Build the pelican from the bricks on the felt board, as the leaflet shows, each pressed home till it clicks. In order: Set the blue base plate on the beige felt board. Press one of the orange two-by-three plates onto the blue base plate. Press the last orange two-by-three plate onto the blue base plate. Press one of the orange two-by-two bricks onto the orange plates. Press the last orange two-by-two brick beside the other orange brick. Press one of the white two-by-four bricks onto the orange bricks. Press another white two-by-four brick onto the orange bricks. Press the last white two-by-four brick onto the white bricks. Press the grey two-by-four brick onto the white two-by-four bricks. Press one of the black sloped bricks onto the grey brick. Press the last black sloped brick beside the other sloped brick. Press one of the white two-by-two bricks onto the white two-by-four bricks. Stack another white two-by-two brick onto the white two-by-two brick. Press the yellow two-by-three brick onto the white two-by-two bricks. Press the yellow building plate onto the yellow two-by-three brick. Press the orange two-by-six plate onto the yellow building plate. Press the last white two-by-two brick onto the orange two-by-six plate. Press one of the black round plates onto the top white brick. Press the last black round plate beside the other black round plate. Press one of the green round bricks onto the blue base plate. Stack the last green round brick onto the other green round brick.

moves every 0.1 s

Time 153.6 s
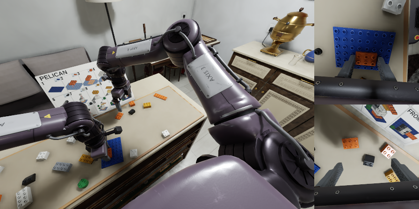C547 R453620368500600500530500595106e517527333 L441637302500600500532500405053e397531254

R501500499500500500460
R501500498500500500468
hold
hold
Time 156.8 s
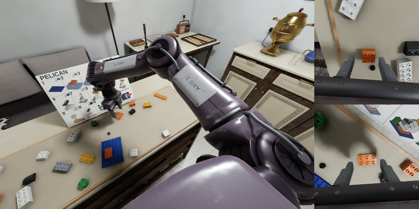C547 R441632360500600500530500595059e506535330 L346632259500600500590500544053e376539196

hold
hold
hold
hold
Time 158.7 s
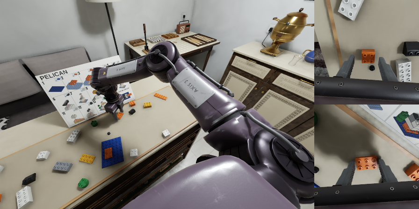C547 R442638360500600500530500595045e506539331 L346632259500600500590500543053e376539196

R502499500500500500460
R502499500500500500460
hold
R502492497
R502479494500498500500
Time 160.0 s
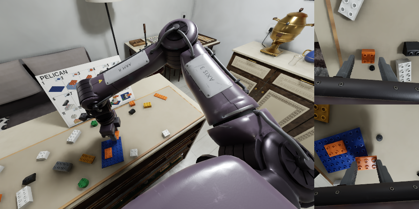C547 R447630320500600501483499599041e514526331 L346632260500600500590500543053e376539196

R508503456499486500500
R505508472499491500500
R503509486499495500500
R502505496500498500500
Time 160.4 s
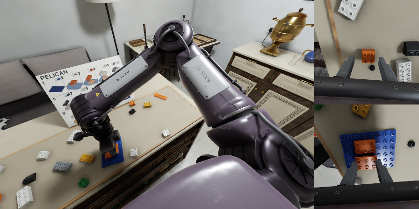C547 R449632306500600500468500595041e511527331 L346632260500600500590500543053e376539196

R502501499
hold
L502498499
R501501500 L503502499501498500497
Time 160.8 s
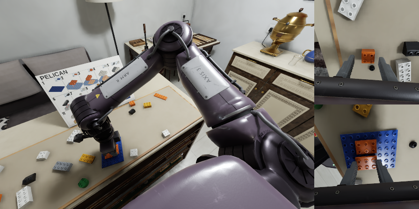C547 R449633306500600500468500595041e510527330 L346632260500600500590500543053e376539196

R502506499 L504508500501495500500
R501508498500501500500 L504512500500495500500
R499506498 L503513500
R498503500 L502509500
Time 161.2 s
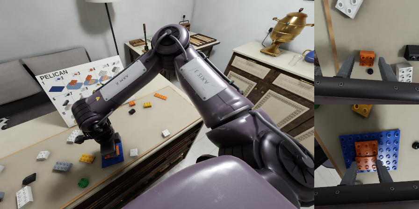C547 R449635305500600500468500595041e509529330 L347636260500600500588500548053e376540196

R499500502 L502504499
R500500503
R501500503
R502500501
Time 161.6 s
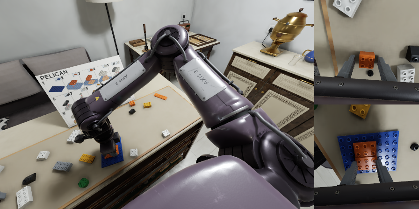C547 R449636306500600500468500595041e509529330 L347638260500600500588500548050e376541197

R503499498
R503503497
R503509498
R503511498
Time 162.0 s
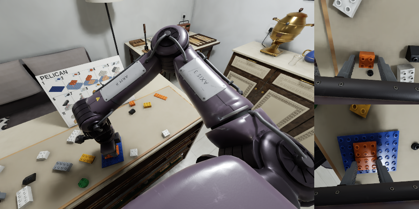C547 R449636306500600501469499595041e509530331 L347638260500600500588500548050e376541197

hold
R503506499
R502501499
R502499499
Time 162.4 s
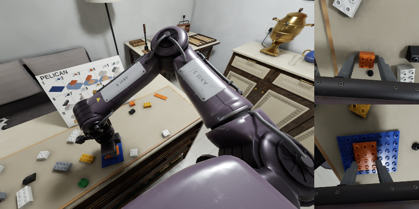C547 R449637306500600501469499595041e509530331 L347638260500600500588500548050e376541197

hold
hold
R502499499
hold
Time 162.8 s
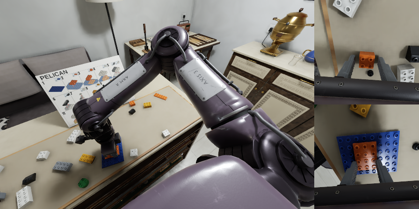C547 R449637306500600500468500595041e509530331 L347638260500600500588500548050e376541196

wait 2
R501499500500500500512 L501499500500500500460
L501499500500500500460
L502499499500500501460
L502499499
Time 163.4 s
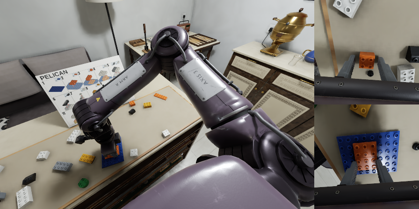C547 R449637306500600500468500595041e509530330 L347638260500600500588500548043e376541196

L501498499500500500460
L501498500500500500469
hold
hold
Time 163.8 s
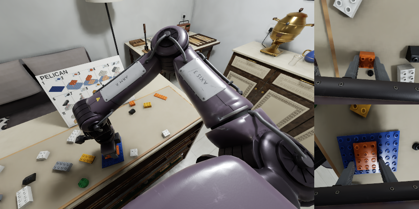C547 R449637306500600500468500595053e509530331 L347638260500600500588500548030e376541196

R501493501 L503492500
R502482503 L506479502500498500500
R503478516500499500500 L518474508500493500500
R506483536500498500500 L537480516500485500500
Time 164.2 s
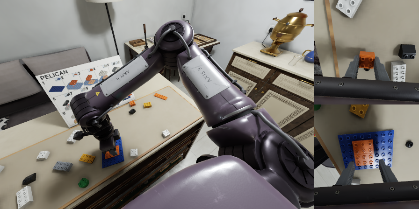C547 R449631309500600500468500595053e512526331 L351631262500600501585500553030e376539195

R507490551500497500500 L549488523499480500500
R507496556500497500500 L554494526499478500500e499494520
R507499557500497500500 L554497526500477500500e500493524
R507498556500497500500 L553497525501477499500
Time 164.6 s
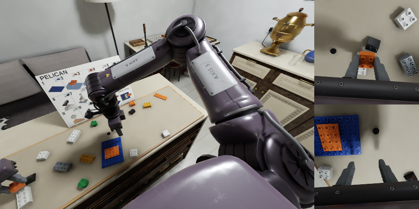C547 R452628332500600500464500593053e519525333 L372628272499600500564501577030e376537201

R507497555500497500500 L553497524501477499500
R507498555501497501500e500509504 L554497525500477499500e503493536
R507499556501497501500e498517505 L555497526500477499500e506488542
R508499557500498500500e491518503 L554497526500477500500e509491542
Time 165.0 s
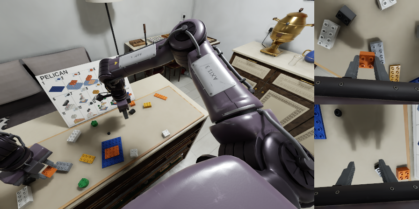C547 R454628357500600500459500591053e521528335 L396627283500600500534500594030e377534216

R507499556500497500500e484519500 L554497525500477500500e513491544
R506499554501497500500e477522497 L554497525500477500500e516491545
R506504544501498500500 L553497524500477500500e519497546
R504511529501498500500 L554497525501477499500e523497545
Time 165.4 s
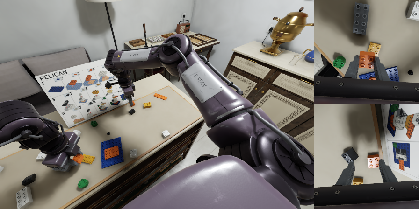C547 R456628380500600499456501590053e513536334 L419626294499600500501500600030e384531235

R503511515 L552499524501478499500e527494543
R502505505 L548503522500479500500e528500541
L538509517500484500500e522510533
L521516509501491500500e511514519
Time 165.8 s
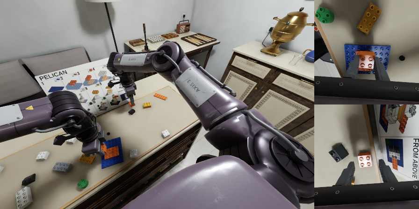C547 R457632384500600500455500589053e509540333 L439628304499600499471500596030e395531251

R500500497 L506515502e504510508
L500507499
hold
hold
